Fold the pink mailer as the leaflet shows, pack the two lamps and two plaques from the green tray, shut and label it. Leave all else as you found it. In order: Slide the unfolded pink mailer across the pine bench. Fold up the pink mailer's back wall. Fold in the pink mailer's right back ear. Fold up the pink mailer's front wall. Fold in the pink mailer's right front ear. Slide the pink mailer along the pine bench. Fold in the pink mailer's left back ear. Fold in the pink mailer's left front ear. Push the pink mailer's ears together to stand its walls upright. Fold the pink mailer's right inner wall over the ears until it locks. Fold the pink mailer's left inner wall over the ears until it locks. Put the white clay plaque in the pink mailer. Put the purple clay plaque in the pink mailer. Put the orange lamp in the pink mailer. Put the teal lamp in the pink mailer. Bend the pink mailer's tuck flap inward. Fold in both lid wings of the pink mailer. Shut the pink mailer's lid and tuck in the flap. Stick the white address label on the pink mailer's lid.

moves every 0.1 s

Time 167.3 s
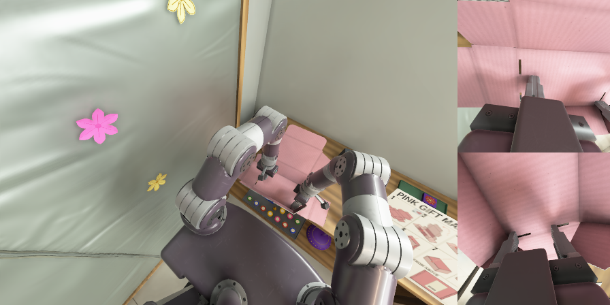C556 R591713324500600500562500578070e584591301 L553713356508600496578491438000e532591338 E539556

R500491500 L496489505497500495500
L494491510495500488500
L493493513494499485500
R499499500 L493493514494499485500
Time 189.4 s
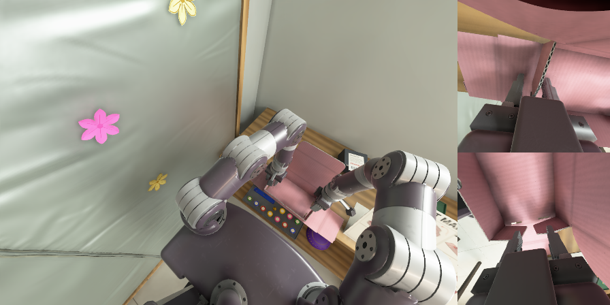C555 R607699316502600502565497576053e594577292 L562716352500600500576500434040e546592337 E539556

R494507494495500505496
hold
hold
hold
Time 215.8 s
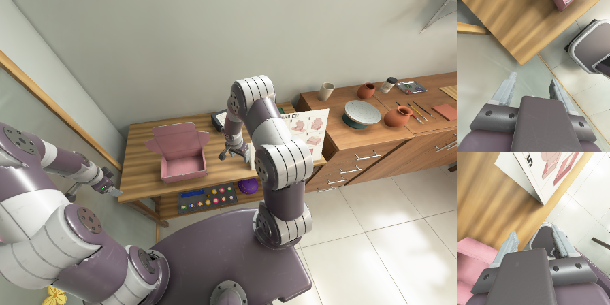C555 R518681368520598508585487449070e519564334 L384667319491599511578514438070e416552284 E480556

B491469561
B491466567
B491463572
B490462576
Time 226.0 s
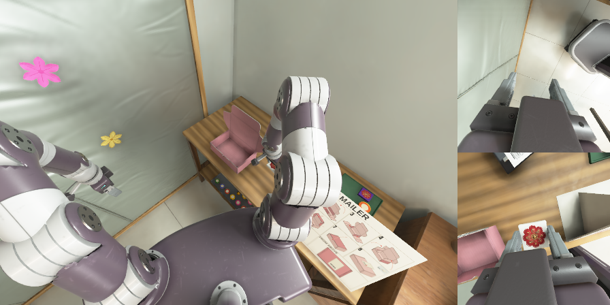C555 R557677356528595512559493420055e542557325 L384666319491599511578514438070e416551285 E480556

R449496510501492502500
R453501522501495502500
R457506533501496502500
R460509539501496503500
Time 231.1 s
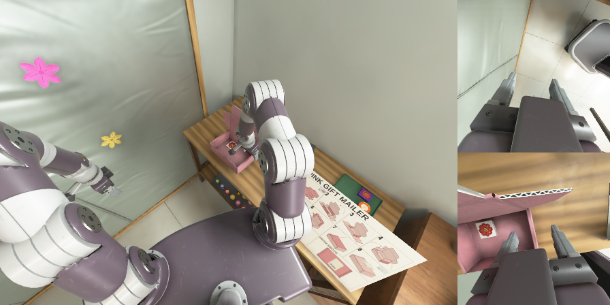C555 R535688376523596515568496426070e528569339 L384667319491599510578514438070e416551284 E480556

R539494460498501499500
R540494462498500499500
R543494468497499499500
R547494476496500499500
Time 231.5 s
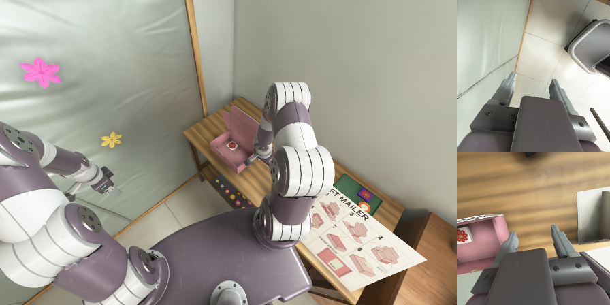C555 R553685362523596513568494427070e540564331 L384667319491599511578514438070e416551285 E480556

R550493488494500498500
R552491500492501497500
R553491506489502497500
R553491509488502497500
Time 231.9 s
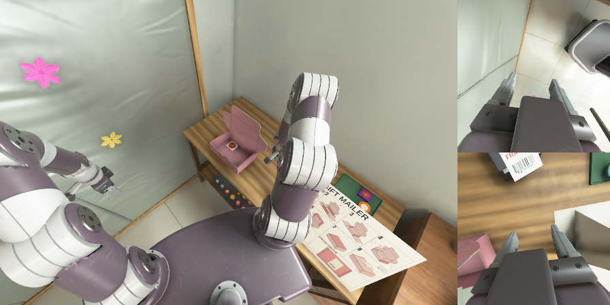C555 R572682360526597504567485427070e554561336 L384667319491599511578514438070e416551285 E480556

R552491509488502498500
R551491508490503498500
R552495504493502497500
R553499500496501497500
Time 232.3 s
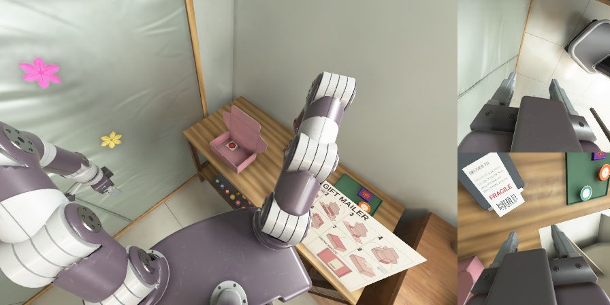C555 R597679364529595487564471429070e566565339 L384667319491599511578514438070e415551284 E480556

R553503495
R553506490501500498500
R552508487503500498500
R551510485505499498500
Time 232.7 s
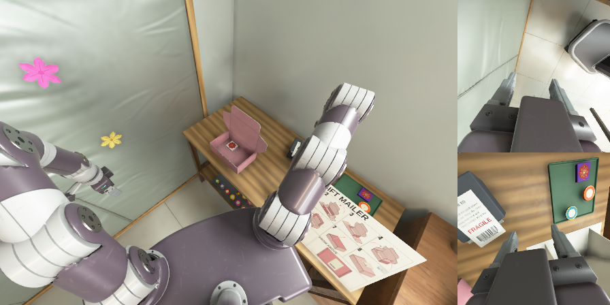C555 R617681362530594486563470428070e579571336 L384667319491599511578514438070e415551284 E480556

R549511483506499499500
R548512482507499499500
R548513481508499499500
R547514480509499499500
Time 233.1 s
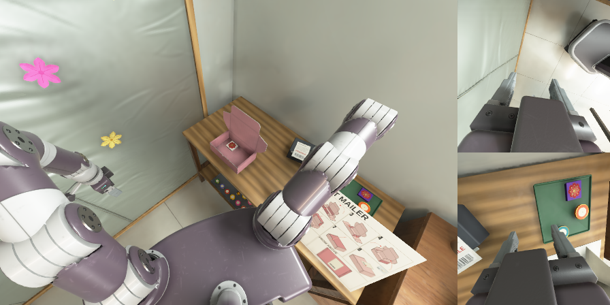C555 R641687355530595497564477427070e592577328 L384667319491599511578514438070e415551284 E480556

R546514479510498498500
R546514478510498498500
R546514477510498499500
R545515477510498499500
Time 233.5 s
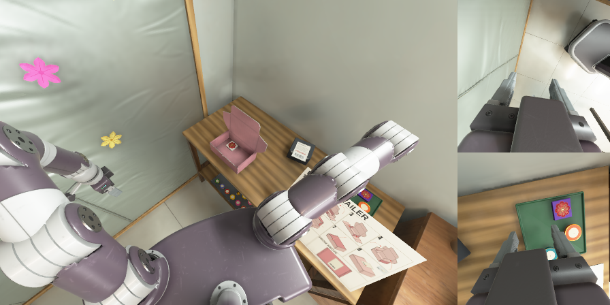C555 R658693348531595509565486426070e605586318 L384667319491599510578514438070e415551285 E480556

R544516476511498499500
R542516477511499499500
R536513480509499499500
R527510484507499499500
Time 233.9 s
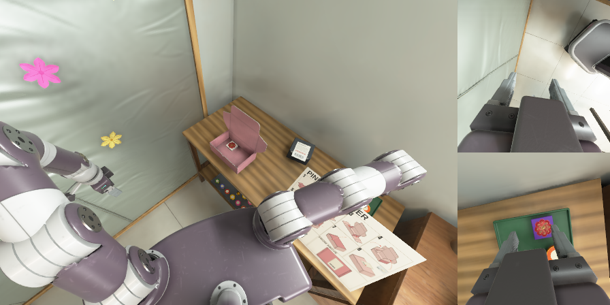C555 R678701338530592525567498426070e614600306 L383666319491599511578514438070e415552285 E480556

R515505491505499498500
R505501497
hold
hold
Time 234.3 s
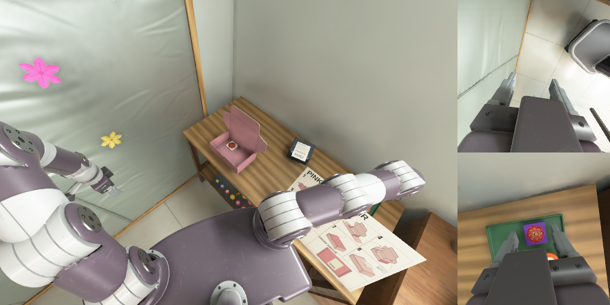C555 R682703336531591529568500427070e615604303 L383667319491599511578514438070e415552285 E480556

hold
hold
R499499499
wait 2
R498512499
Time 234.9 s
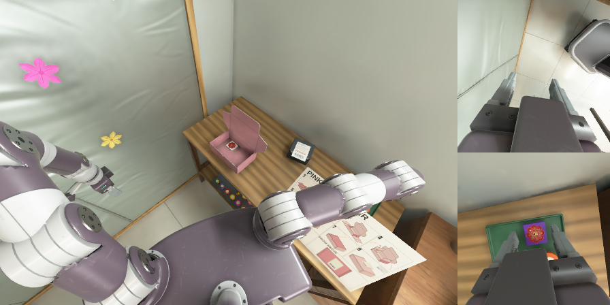C555 R683703336531590529568500427070e615604303 L383667319491599511578514438070e415552285 E480556

R498524498
R499523498
R500514499
R499506499
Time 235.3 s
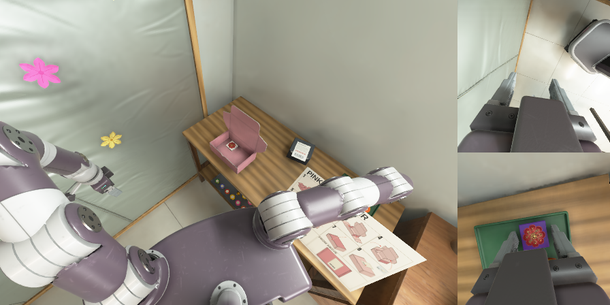C555 R682712335531591529568500427070e615613303 L383666319491599511578514438070e415551285 E480556

R499502499
hold
hold
hold
R499499500500500500460
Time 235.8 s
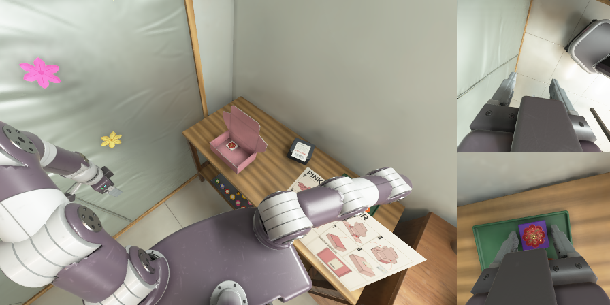C555 R682713335531591529568500427070e615614303 L383667319491599511578514438070e415552285 E480556

R499499500500500500460
R499499499500500500460
R499498499500500500490
R493489502499501501490
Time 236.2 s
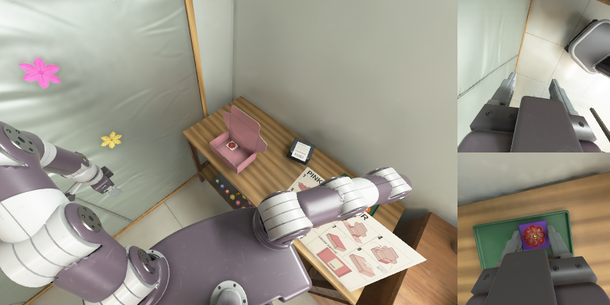C555 R682712335531591529568500426055e615613303 L383667319491599511578514438070e415551285 E480556

R483472507498503502490
R471464512497505504500
R461467516495506505500
R455475518494507506500
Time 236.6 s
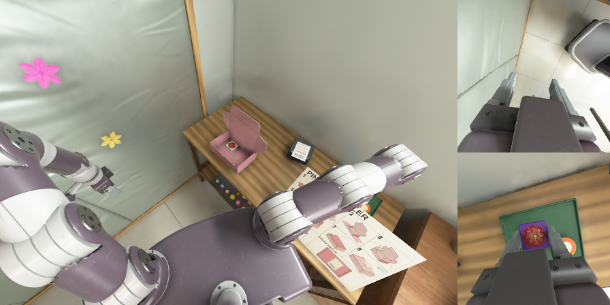C555 R669699341528594521562499421055e612595309 L383667319491599511578514438070e415552285 E480556

R453480520493507506500
R452484521493507506500
R452485521493508506500
R451486520493508506500
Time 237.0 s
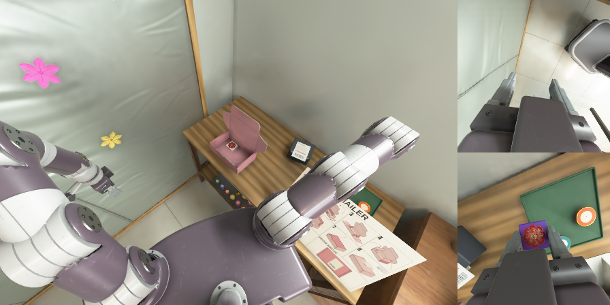C555 R648693350522597509553495415055e602582320 L383667319491599510578514438070e415551284 E480556

R450487520493508505500
R450489519493507504500
R450489518494507504500
R449489517495506504500
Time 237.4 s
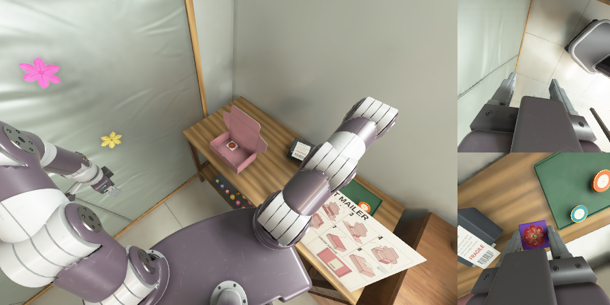C555 R627688358518598497544490411055e591575330 L384667319491599510578514438070e415551284 E480556

R448489515495505503500
R448489513496503503500
R448489511497502502500
R447490508
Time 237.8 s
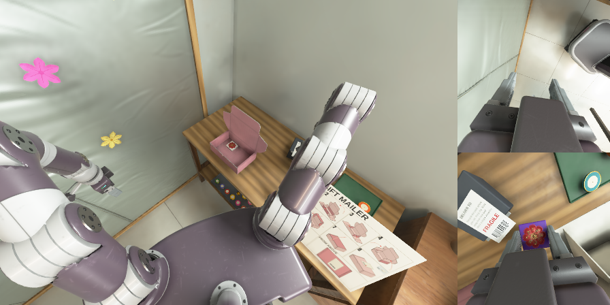C555 R605684364515598491540486410055e578570336 L384667319491599510578514438070e415551284 E480556

R446491505500498500500
R446492500502495499500e468481507 Le500500499
R447493495505492498500
R448493492506491497500
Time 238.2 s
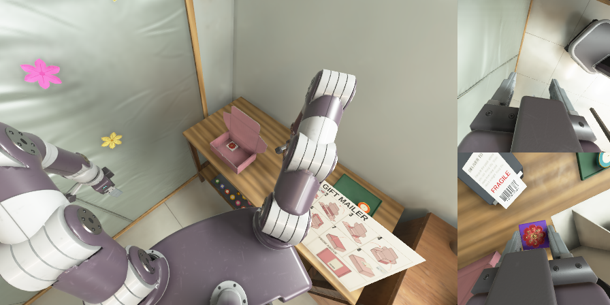C555 R582682363519598498548489413055e563563339 L384668319491599510578514438070e416552284 E480556

R448493492506490496500
R447491494505491496500
R447488498503492497500
R449487503502494498500
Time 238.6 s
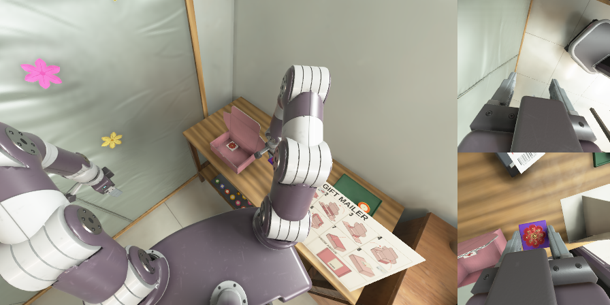C555 R559677363525597507558491419055e546557335 L384667319491599510578514438070e416552284 E480556

R451487509501495499500
R453492518501496500500
R456503525503496499500
R460513531505496498500
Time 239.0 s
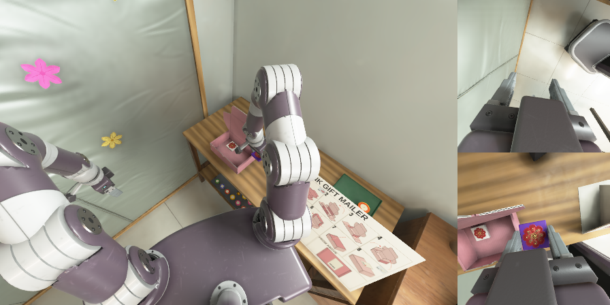C555 R539676371526596512563492422055e531557335 L384667319491599510578514438070e416552284 E480556

R464520533507496498500
R467524535508496498500
R470527535509495497500e475535517
R474526532508496497500e477534515
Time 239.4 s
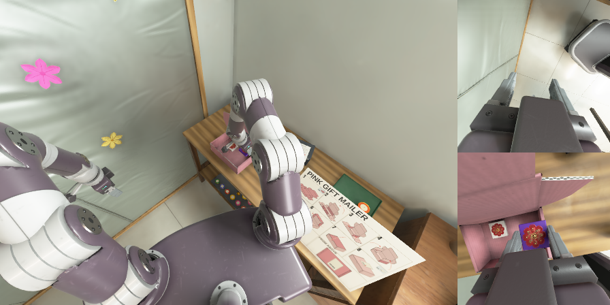C555 R526688386530593523567497426055e520571342 L384668319491599511578514438070e416552284 E480556

R479522526507497498500e482530511
R487514517505497498500
R495505508
hold
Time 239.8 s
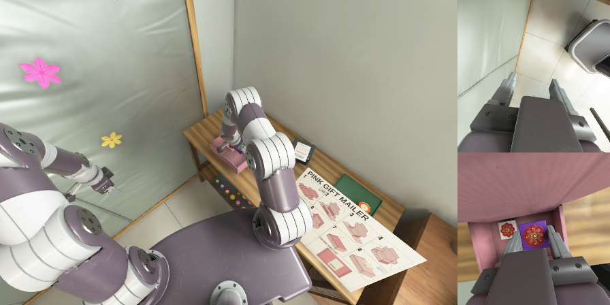C555 R521692392531591529569499427055e514579344 L384667319491599511578514438070e416552284 E480556

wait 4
R501499499
hold
hold
R501499499
hold
R502502500
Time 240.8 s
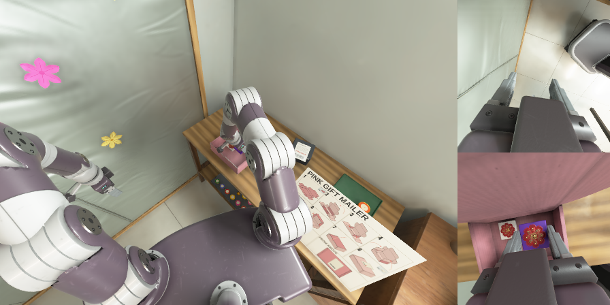C555 R521692392531591529569500428055e514579345 L384667319491599511578514438070e416552284 E480556

R508518505
R514534509
R511540507
R504538502
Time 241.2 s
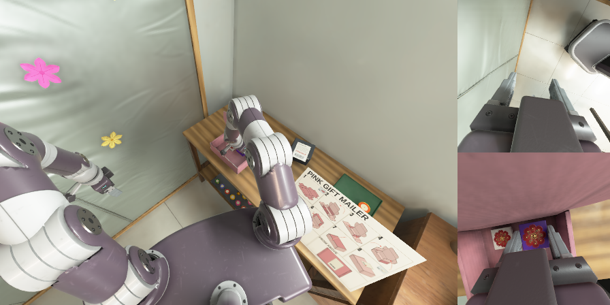C555 R525705395531591528569499427055e516590349 L384667319491599511578514438070e416552284 E480556

R501527499
R500515498
R500507499501500501500
R500504498500500501515
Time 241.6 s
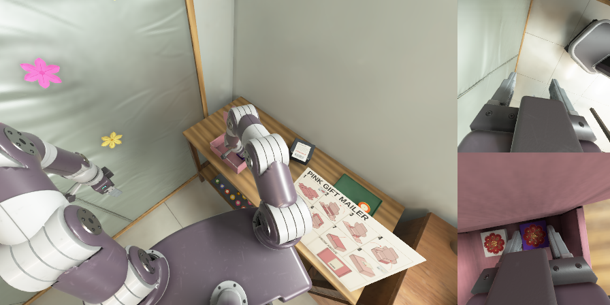C555 R525712396531590530569501427055e516598350 L384667319491599511578514438070e416552284 E480556

hold
hold
R501499499
R501495498
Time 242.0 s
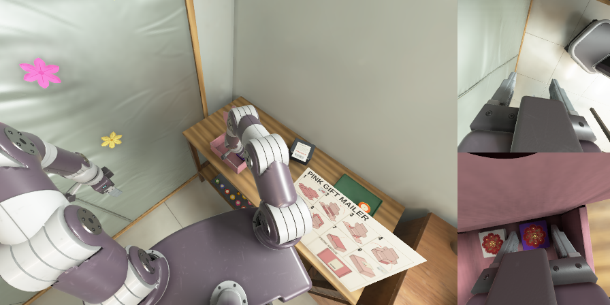C555 R525714395531591529569500427070e516598350 L384667319491599510578514438070e416552284 E480556

R499476497
R498457495
R498450489499500501500
R502454482497501502500
